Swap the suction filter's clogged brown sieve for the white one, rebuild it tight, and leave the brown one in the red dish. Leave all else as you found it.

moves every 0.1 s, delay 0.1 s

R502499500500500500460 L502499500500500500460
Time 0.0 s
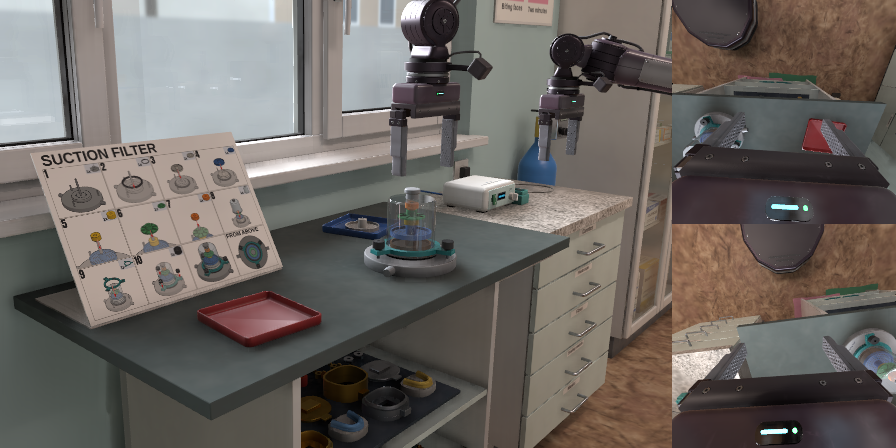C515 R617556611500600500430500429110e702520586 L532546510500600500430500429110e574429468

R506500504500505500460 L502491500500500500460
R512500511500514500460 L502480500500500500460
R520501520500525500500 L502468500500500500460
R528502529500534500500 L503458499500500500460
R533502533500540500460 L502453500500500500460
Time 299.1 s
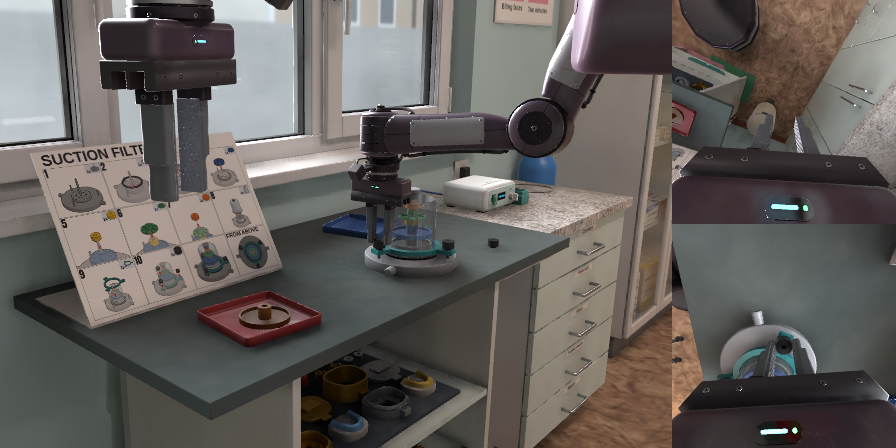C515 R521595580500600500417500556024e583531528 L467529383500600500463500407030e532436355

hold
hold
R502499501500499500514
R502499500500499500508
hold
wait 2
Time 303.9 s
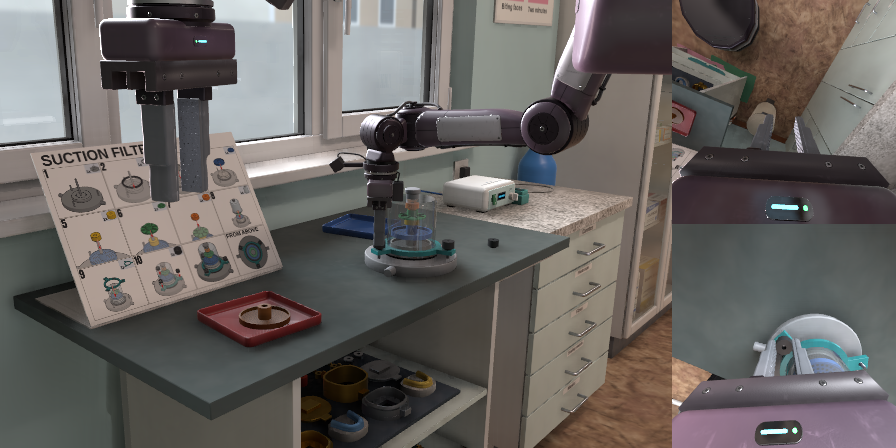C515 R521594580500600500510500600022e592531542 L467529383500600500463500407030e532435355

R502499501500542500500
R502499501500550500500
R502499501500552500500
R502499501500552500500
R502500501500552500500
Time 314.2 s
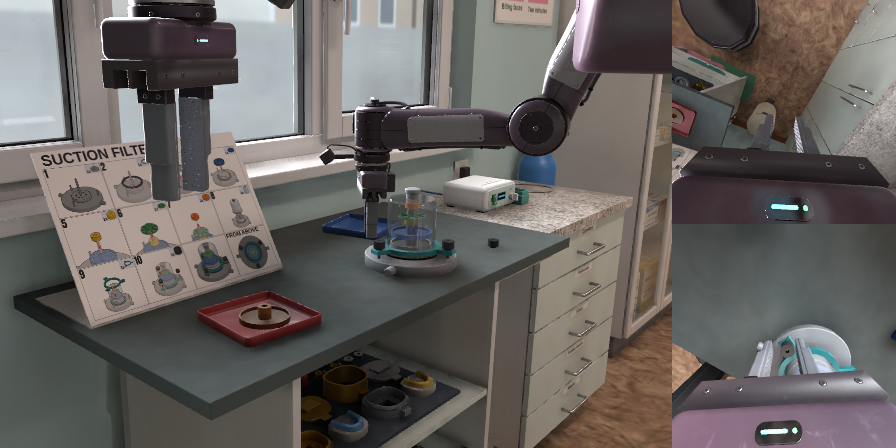C515 R514590580501600500489500599032e581529533 L467529383500600500463500407030e532435355

R488501535500481501500
R495501545500477500500
R505500550500476501500
R517501548500476501500
R526501544500475501500
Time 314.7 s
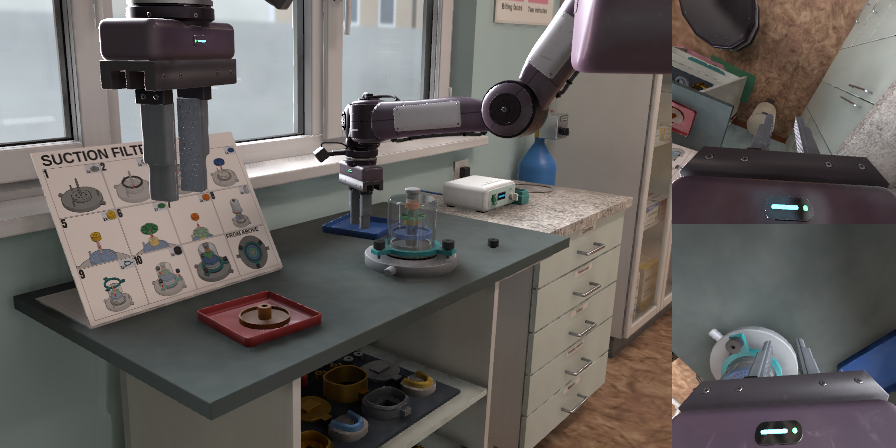C515 R513591601500600500453500588032e575524540 L467528383500600500463500407030e532435355

R534500537500475501500
R541500530500476501500
R546501523500477500500
R549501517500477500500
R550502512500477500500
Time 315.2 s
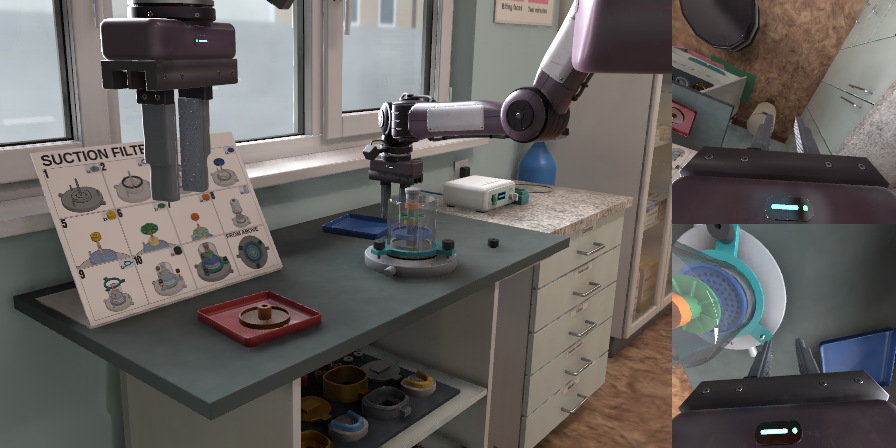C515 R537591618500600500416500553032e588528545 L467528383500600500463500407030e532436355

R551502509500477500500
R551501507500477500500
R551501505500477500500
R551502504500477500500
R552502503500477500500
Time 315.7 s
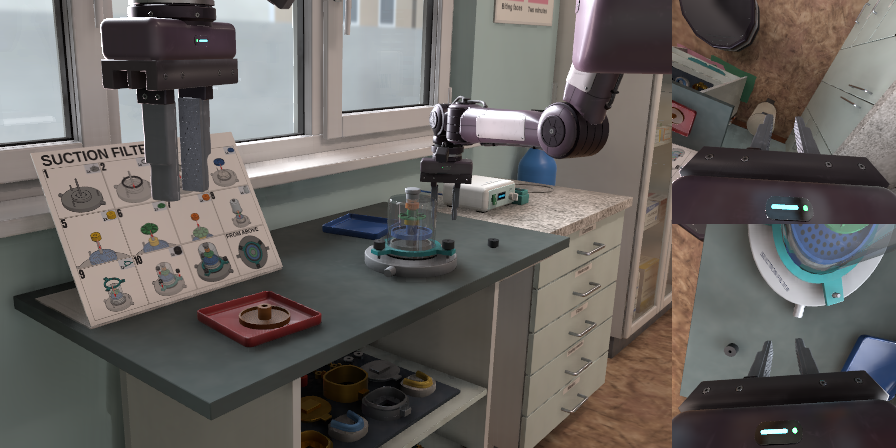C515 R563592621500600500401500515032e600533540 L467528383500600500463500407030e532435355

R551502503500477500500
R548502503500478500500
R539503502500482500500
R525505502500488500500
R513504501500493500500
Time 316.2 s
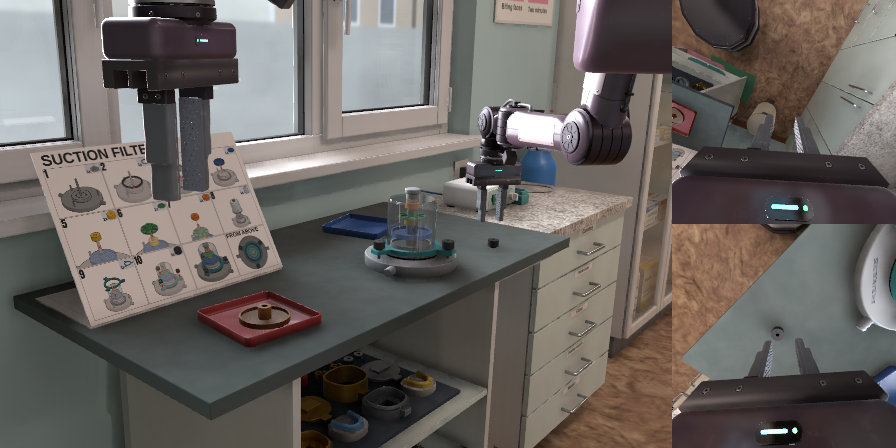C515 R587593622500600500403500476032e607535534 L467528383500600500463500407030e532435355

R505502500
hold
R501500500
hold
R501502500 L502501500
R501507500e501507502 L502506500e498506502
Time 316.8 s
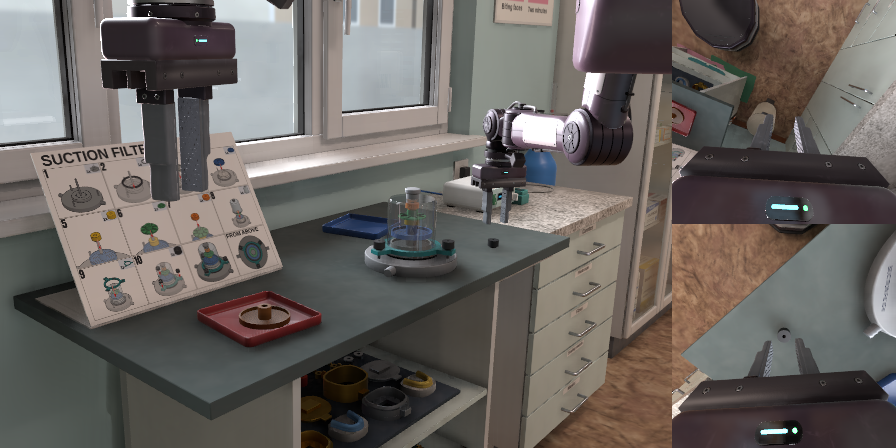C515 R589594622500600500404500472032e607535534 L467528383500600500463500407030e532435355

R501510500e500512502 L502510500e499511502
R501509500e500511501 L502509500e499510501
Re499504501
hold
hold
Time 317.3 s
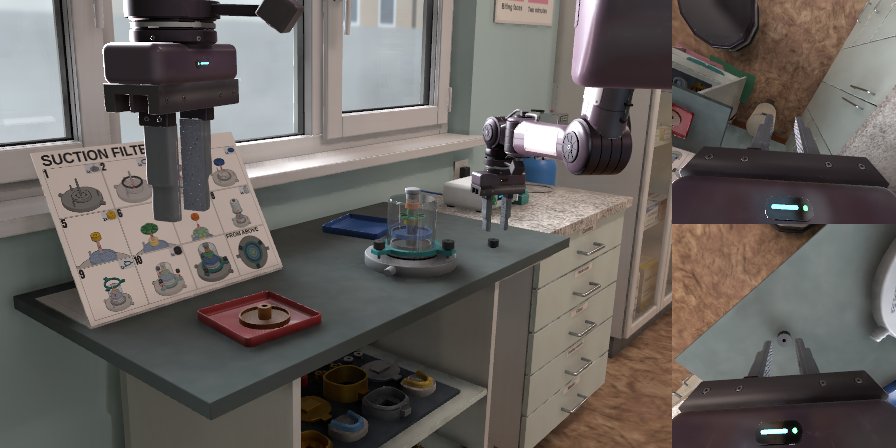C515 R589598622500600500404500472032e608539534 L467532383500600500463500407030e532439355

hold
R500510502500499500504
R500518503
R501517502
R501513501
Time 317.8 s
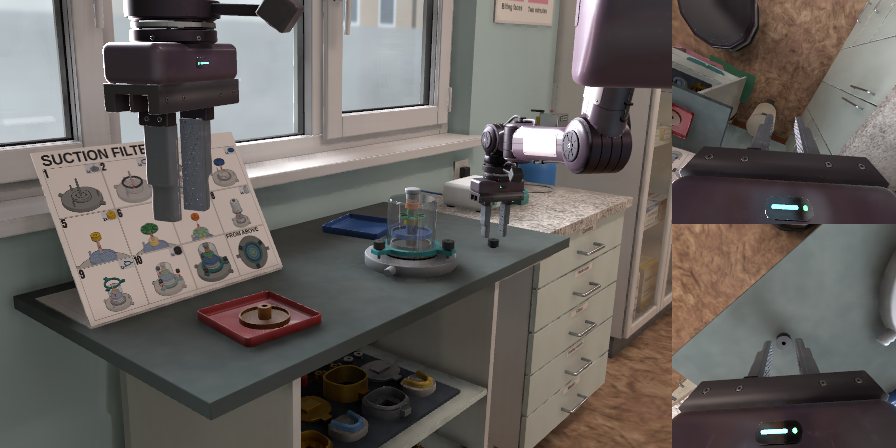C515 R589603623500600500404500471032e608539535 L467532383500600500463500407030e532439355

R501507500500500500500
hold
L501499500
hold
hold
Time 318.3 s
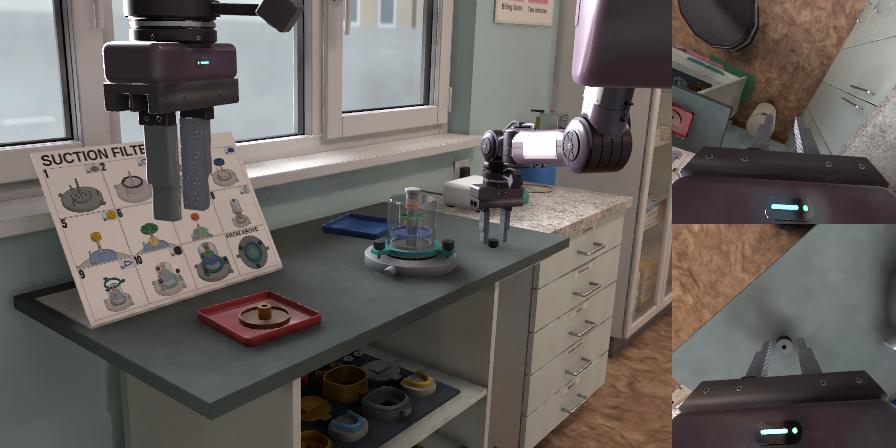C515 R589606623500600500404500471036e608539536 L467532383500600500463500407030e532439356

hold
hold
R501500500500500500476
hold
hold
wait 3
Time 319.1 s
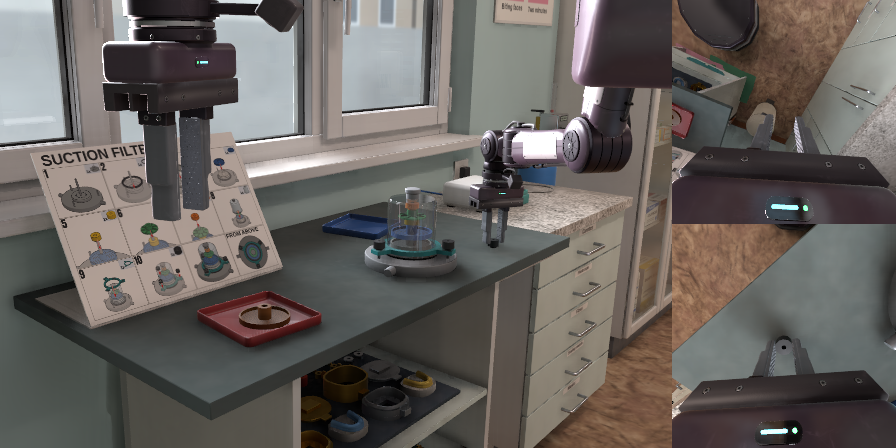C515 R589606623500600500404500471024e608539536 L467532383500600500463500407030e532439356

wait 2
R500493500500499500500
R498486500500495500500
R491487498500481500500
R484490497500467500500
R479490496500456500500
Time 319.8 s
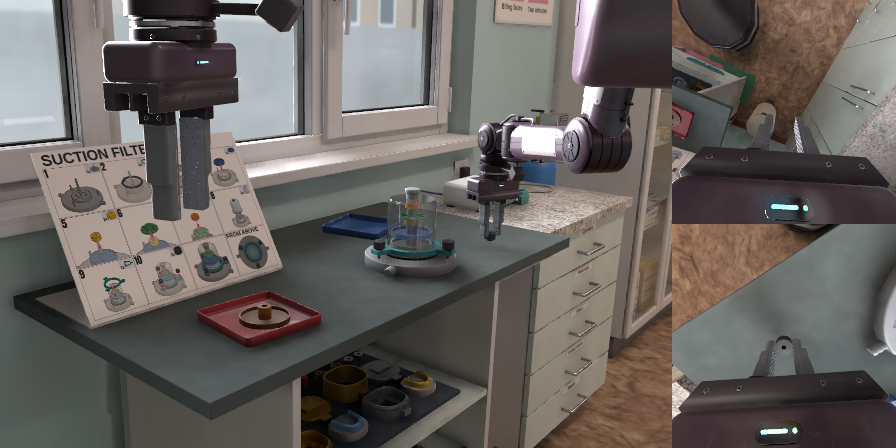C515 R586601623501600500412501452024e608539536 L467532383500600500463500407030e532439356

R476490496499449500500
R475491496499446500500
R475491496500446501500
R475490495500447501500
R475490495499447501500
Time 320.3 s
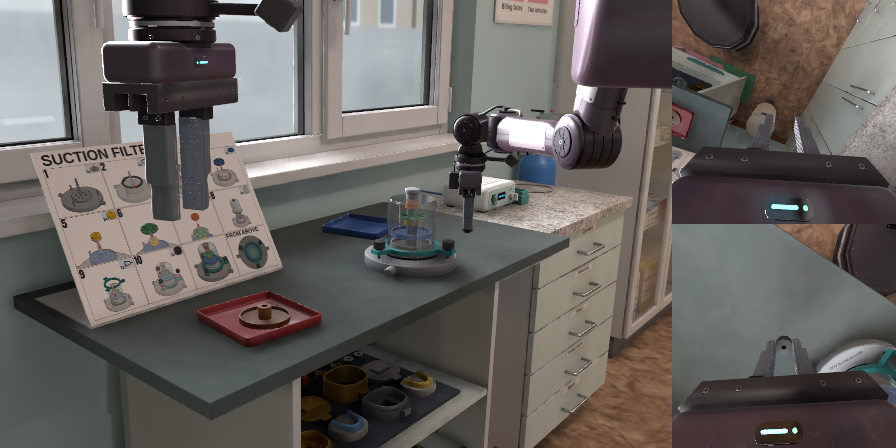C515 R572596621501600501493501400024e605538540 L467532383500600500463500407030e532439356

R475491496499446500500
R475490496500446500500
R475490495500446501500
R475490496499447501500
R474491495499447500500e485492511
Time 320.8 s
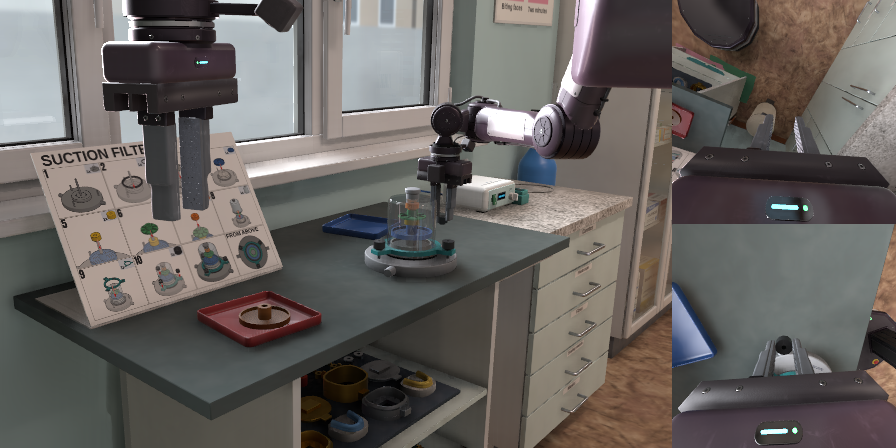C515 R557591618500600501583500445024e599534547 L467532383500600500463500407030e532439355

R475490495500447500500e486494506
R475490495500446501500e486495505
R477490495500446501500e487495505
R480492491500447501500e488497500
R484494488500449501500e490499495
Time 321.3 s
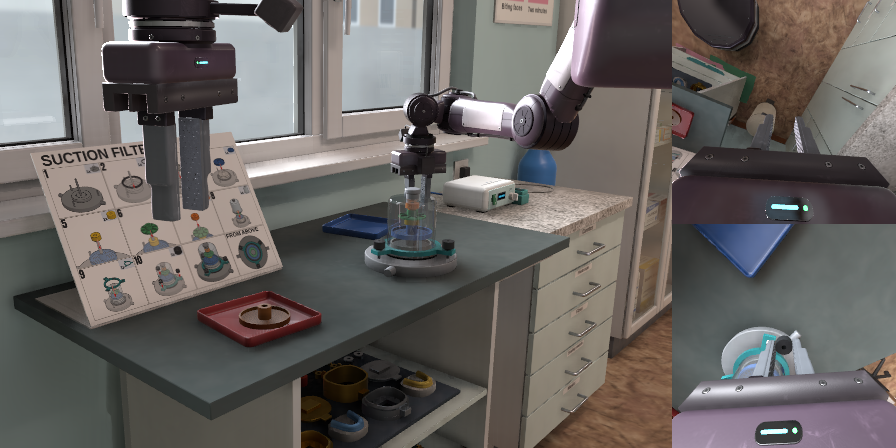C515 R542586615500600500585500553024e589531550 L467532383500600500463500407030e532439355

R491496487500458500500e493501492
R497497489500470500500e496501492
R500499493500484500500e498501496
hold
hold
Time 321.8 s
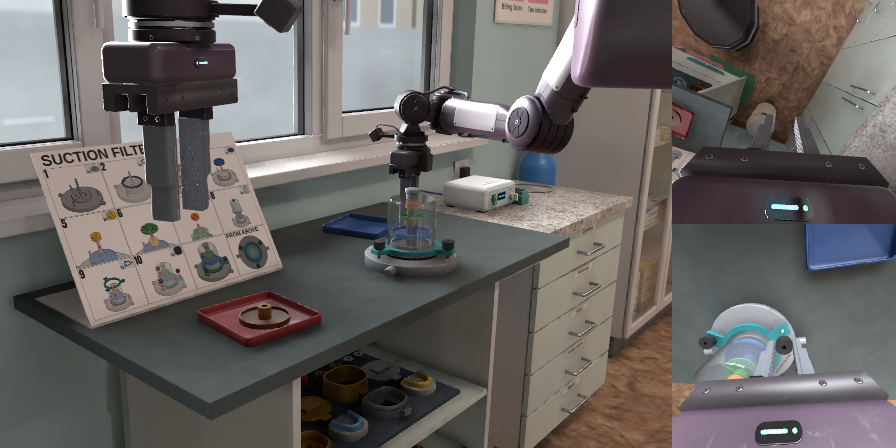C515 R539585610500600500550500586024e587532546 L467532383500600500463500407030e532439355

hold
L502499500
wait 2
R500508500
R498517500
R500518500
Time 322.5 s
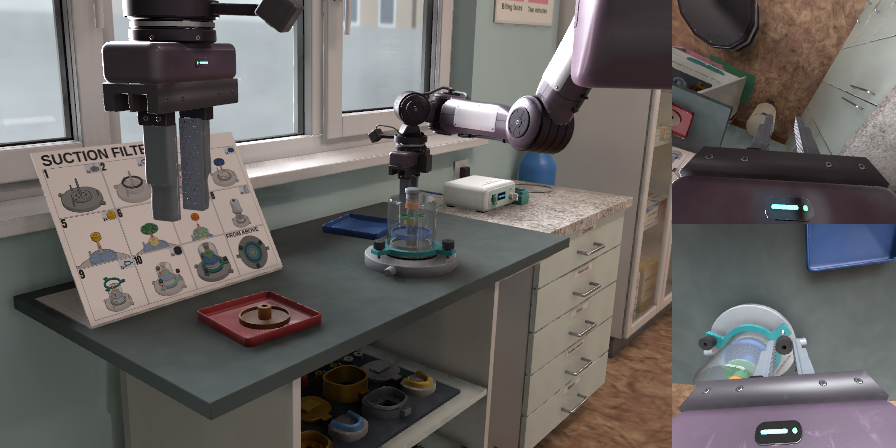C515 R538586610500600500551500586024e588532547 L467532383500600500463500407030e532439355

R501514500
R501510500
R502508499
R502508499
hold
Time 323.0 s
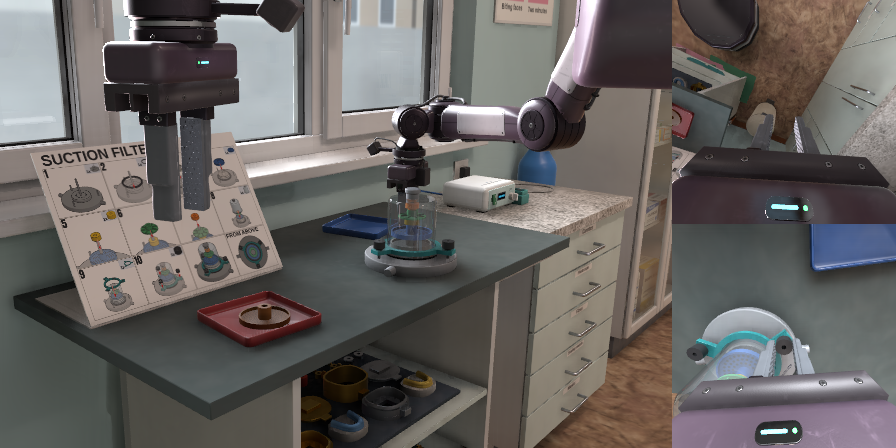C515 R538592610499600501551499586024e594531552 L467532383500600500463500407030e532439355

hold
R501498499499502500500
R502489500499508500500
R502485506500525500500
R502490508500541500500
